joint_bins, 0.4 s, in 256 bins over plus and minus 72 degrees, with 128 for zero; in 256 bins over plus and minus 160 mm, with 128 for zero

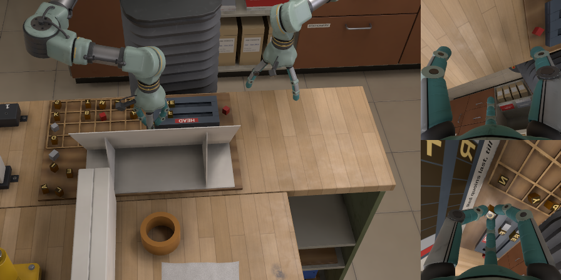R joints 91 30 -99 105 -125 99 56, 487 -121 922, 5 -2 -100, -98 18 -5, 16, tips 0 -15 146, 14 8 146, -15 9 147. L joints 104 53 -103 115 -115 102 -60, 443 260 990, 0 0 -100, 0 -100 0, 142, tips 0 82 147, 71 -41 147, -71 -41 147. Torso joints 375. Base. Camera 1572 -191 2214, -60 14 -78, 19 98 2

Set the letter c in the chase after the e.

132 121 123 137 134 121 85 2 128 128 128 128 128 128 128 128 128 128 128 128 128 128 128 128 255 128 128 128 128 128 128 128 128 128 128 128 128 128
